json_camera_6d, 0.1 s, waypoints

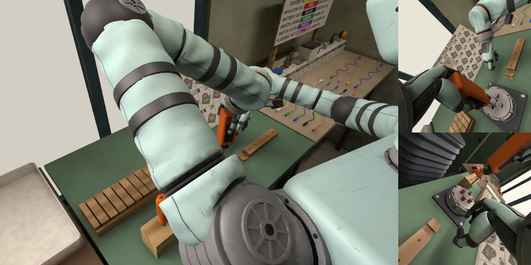R 145 2 924, -6 76 65, -65 46 -60, 15, tips 14 20 91, 14 59 92, 5 36 62. L 81 -22 711, -5 75 66, 32 64 -70, 36, tips 7 -14 104, 21 -62 106, 6 -63 106. Base. Camera 709, 6 -76 -65
{"right": {"position": [0.145, 0.002, 0.924], "rotation": [0.757, 0.457, -0.466, -0.650, 0.464, -0.602], "gripper": 0.015, "thumb": [0.014, 0.020, 0.091], "index": [0.014, 0.059, 0.092], "middle": [0.005, 0.036, 0.062]}, "left": {"position": [0.081, -0.022, 0.711], "rotation": [0.948, -0.172, 0.269, 0.316, 0.636, -0.704], "gripper": 0.036, "thumb": [0.007, -0.014, 0.104], "index": [0.021, -0.062, 0.106], "middle": [0.006, -0.063, 0.106]}, "base": [0.000, 0.000, 0.000]}

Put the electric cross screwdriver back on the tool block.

{"right": {"position": [0.145, 0.002, 0.924], "rotation": [0.767, 0.447, -0.460, -0.639, 0.475, -0.605], "gripper": 0.016, "thumb": [0.014, 0.020, 0.090], "index": [0.014, 0.059, 0.092], "middle": [0.005, 0.036, 0.062]}, "left": {"position": [0.082, -0.037, 0.698], "rotation": [0.948, -0.171, 0.270, 0.315, 0.637, -0.704], "gripper": 0.021, "thumb": [0.014, -0.039, 0.098], "index": [0.020, -0.051, 0.103], "middle": [0.005, -0.050, 0.102]}, "base": [0.000, 0.000, -0.001]}
